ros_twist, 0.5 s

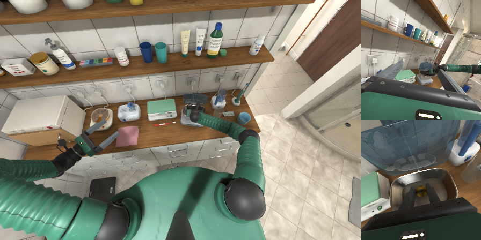R 656 -209 951, 61 -16 -78, -27 -96 0, 34. L 452 289 1241, 64 -76 -7, -75 -65 13, 110. Base. Camera 99 -9 1858, 48 -8 -87, -16 -99 0

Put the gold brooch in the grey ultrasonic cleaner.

right_twist: {linear: {x: 0.011, y: -0.001, z: -0.054}, angular: {x: 0.00, y: 0.00, z: 0.00}}
right_gripper: {position: 0.026}
left_twist: {linear: {x: 0.000, y: 0.000, z: 0.000}, angular: {x: 0.00, y: 0.00, z: 0.00}}
left_gripper: {position: 0.110}
cmd_vel: {linear: {x: 0.000, y: 0.000}, angular: {z: 0.000}}
